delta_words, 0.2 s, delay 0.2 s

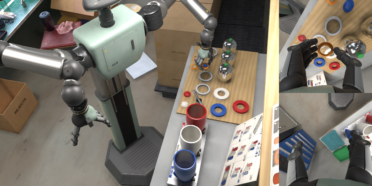R -312 932 602, -1 100 0, 78 1 62, 126, tips 0 -75 145, 23 74 147, 0 74 147, -23 74 147. L 259 1325 1303, 0 100 0, 93 0 36, 45, tips 0 32 145, 23 -29 147, 0 -30 147, -23 -30 147. Base. Camera 2300, -10 76 64, 99 12 0

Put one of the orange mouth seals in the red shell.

R near 1 tipaway 0 L left 3 up 32 near 112 tipaway 0 close 2t500500500i500500500m500501500r500501500 B500500500
